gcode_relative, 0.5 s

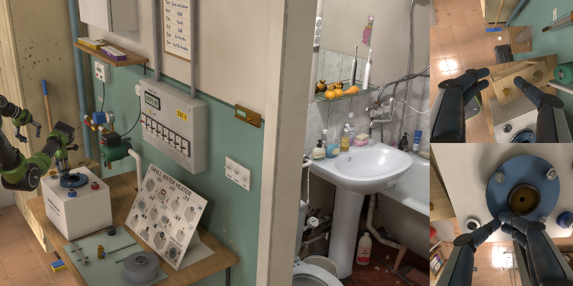R 523 137 236, -1 -2 -100, -13 -99 2, 0, tips 0 -9 144, 12 4 145, -12 6 146. L 550 440 321, 31 14 -94, 87 -44 22, 42, tips 0 30 146, 12 -28 146, -12 -29 147. Base. Camera -408 -1610 1207, 68 62 -40, 67 -74 1

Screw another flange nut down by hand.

T1 G91 G1 X1.1 Y0.5 Z3.3 A0.4 B-0.2 C-16.2 S2.0
T1 M100 (thumb) 0.0 -7.5 1.8
T1 M100 (index) 0.0 3.9 0.3
T1 M100 (middle) 0.0 7.2 1.4
T2 G91 G1 X0.0 Y0.0 Z0.0 A0.0 B0.0 C0.0 S42.0
